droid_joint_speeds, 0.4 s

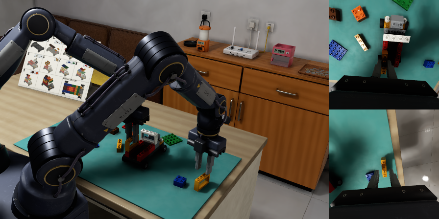R joints 30 32 10 92 -30 53 3, 463 -404 79, 0 0 -100, -14 -99 0, 29. L joints -43 59 -3 76 -14 58 53, 446 -134 99, 0 -2 -100, 6 -100 2, 15. Torso joints 522. Base. Camera -393 -779 719, 77 47 -43, 54 -84 5

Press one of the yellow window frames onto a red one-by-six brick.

[0.00, 0.00, 0.00, -0.01, 0.00, 0.00, 0.00, 0.74, 0.01, 0.04, -0.01, 0.00, 0.00, -0.05, 0.00, 1.00, 0.000, 0.000, 0.000, 0.000]
